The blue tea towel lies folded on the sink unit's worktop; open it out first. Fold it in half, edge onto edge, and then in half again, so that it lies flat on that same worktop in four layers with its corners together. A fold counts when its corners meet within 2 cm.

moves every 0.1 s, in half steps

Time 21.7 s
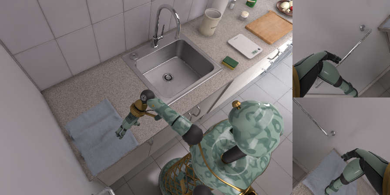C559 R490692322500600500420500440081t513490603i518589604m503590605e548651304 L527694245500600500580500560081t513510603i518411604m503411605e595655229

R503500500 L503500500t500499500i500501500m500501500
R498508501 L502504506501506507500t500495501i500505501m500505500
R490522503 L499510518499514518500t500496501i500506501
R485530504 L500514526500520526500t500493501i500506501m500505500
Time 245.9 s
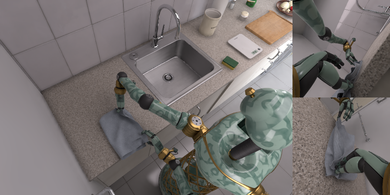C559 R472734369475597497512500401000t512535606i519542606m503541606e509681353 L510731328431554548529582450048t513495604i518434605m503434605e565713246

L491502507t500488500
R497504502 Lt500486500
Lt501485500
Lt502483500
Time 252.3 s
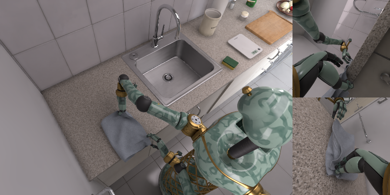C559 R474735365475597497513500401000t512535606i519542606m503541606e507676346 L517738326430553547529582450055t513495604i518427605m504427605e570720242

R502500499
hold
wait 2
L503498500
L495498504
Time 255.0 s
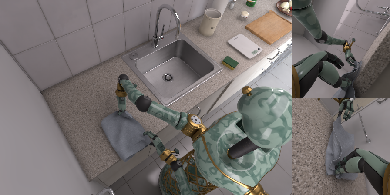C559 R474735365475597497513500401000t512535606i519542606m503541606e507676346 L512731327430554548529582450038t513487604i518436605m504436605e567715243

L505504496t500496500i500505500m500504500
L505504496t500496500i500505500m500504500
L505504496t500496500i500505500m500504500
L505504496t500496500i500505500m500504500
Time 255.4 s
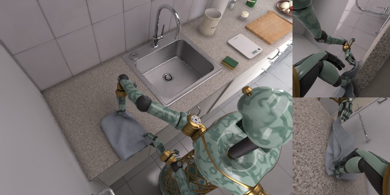C559 R474735365475597497513500401000t512535606i519542606m503541606e507676346 L512732326430554548529582450028t513482604i518442605m504441605e568716242

L505504496t500496500i500505500m500504500
L505504496t500496500i500505500m500504500
L505504496t500496500i500505500m500504500
L505504496t500496500i500505500m500504500
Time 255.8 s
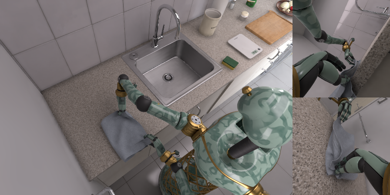C559 R474735365475597497513500401000t512535606i519542606m503541606e507676346 L512733326430554548529582450019t513478604i518448605m504445605e568717242

L505504496t500496500i500505500m500504500
L505504496t500495500i500505500m500504500
L505504496500498500500t500495500i500506500m500504500
L505504496t500495500i500506500m500504500
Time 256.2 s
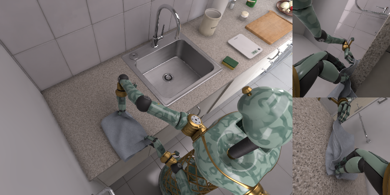C559 R474735365475597497513500401000t512535606i519542606m503541606e507676346 L512734325430554547529582450008t513473605i518454606m504450605e569718242

L503504498t500495500i500506499m500504500
L503502498t500495500i500506498m500504500
Lt500495500m500505500
Lt500494500m500505500
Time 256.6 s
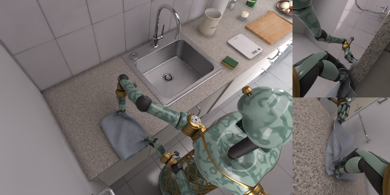C559 R474735365475597497513500401000t512535606i519542606m503541606e507676346 L513735325430554547529582451001t513470605i518458605m504455605e569718241

Lt500492499i500504499m500505500
Lt500496499m500505500
Lt500493498i499502499m500501499
Lt500488496i499505498m500503498
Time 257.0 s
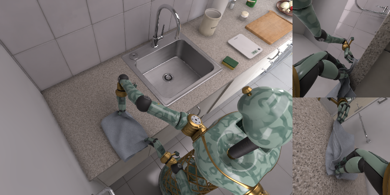C559 R474735365475597497513500401000t512535606i519542606m503541606e507676346 L513735325430554547529582451000t513470606i518458605m504459606e569718241

Lt501483495i499507497m500504498
Lt501481494i499508497
L506498501m500504498
Lm500504498
L503498500
hold
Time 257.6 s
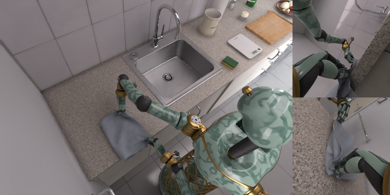C559 R474735365475597497513500401000t512535606i519542606m503541606e507676346 L513735325430554547529582451000t513468606i518458606m503459606e569718242

hold
R499488496497506500500 L498488494511500491500
R494478492493512498500 L490478487521500484500
R493474491492512496500 L489474486524500482500
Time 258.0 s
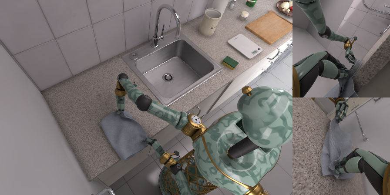C559 R473732365475597496508497400000t512535606i519542606m503541606e507675347 L511733324434554551535583457000t513468606i518458606m503459606e569718240

R494472492494512495500 L489472486524500482500
R493472491494512495500e508492519 L489472486524500482500
R490474490492512496500 L486472485524500482500
R490474490493512498500 L485472484524500479500
